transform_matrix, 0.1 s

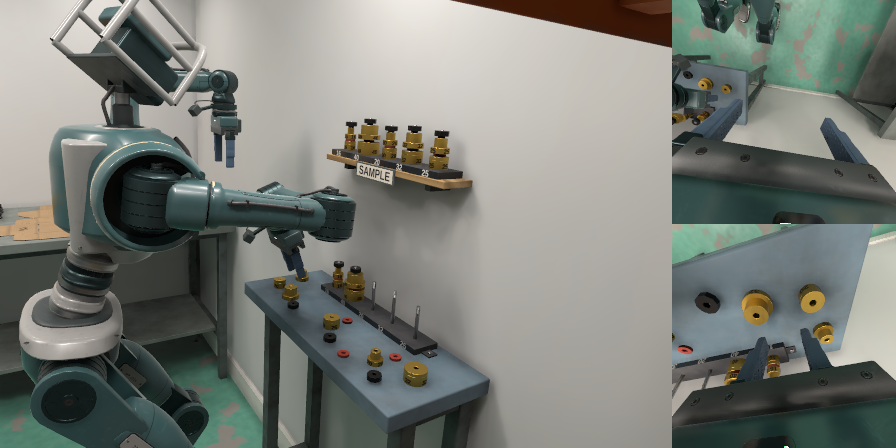R 422 37 63, 35 2 -94, -6 100 0, 46. L 303 286 313, 0 0 -100, 0 100 0, 110. Base. Camera -48 -1029 494, 46 85 -25, 88 -47 6
right matrix: -0.936 -0.062 0.347 0.422 -0.057 0.998 0.023 0.037 -0.348 0.001 -0.937 0.063; gripper: 0.046
left matrix: -1.000 0.000 0.000 0.303 0.000 1.000 0.001 0.286 0.000 0.001 -1.000 0.313; gripper: 0.110
base: 0.000 0.000 0.000

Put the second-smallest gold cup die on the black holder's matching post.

right matrix: -0.935 -0.070 0.347 0.402 -0.065 0.998 0.026 0.071 -0.348 0.001 -0.937 0.049
